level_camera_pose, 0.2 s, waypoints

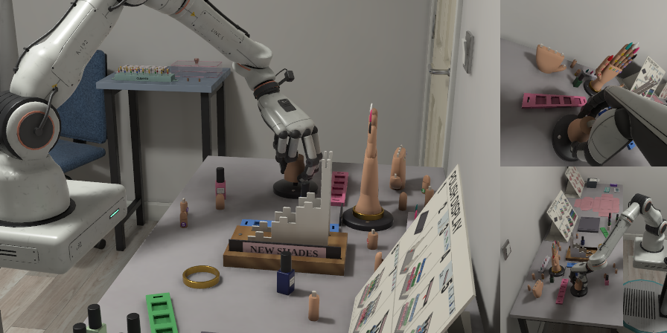R 107 572 1599, 0 100 1, 66 1 -75, 48, tips 22 30 176, 34 100 178, 9 99 178, -15 61 79, -31 59 72. Base. Camera 627, 0 33 94, 100 1 0
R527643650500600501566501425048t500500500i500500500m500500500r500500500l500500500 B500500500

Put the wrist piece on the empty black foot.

R527645650500600501566501424033t502516497i499491498m500494498l501500500
